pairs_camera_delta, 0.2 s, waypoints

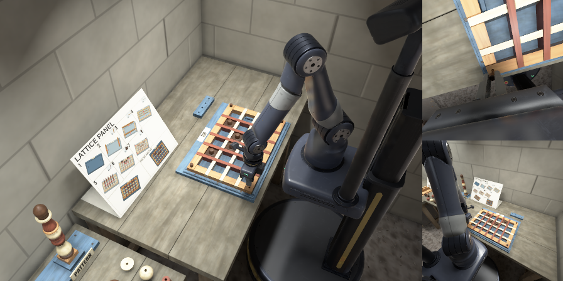R 147 153 1416, 1 68 73, 44 -66 61, 12. Base. Camera 1227, -1 -68 -73

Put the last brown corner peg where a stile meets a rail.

position x=-1 y=+0 z=+1 grip=-12
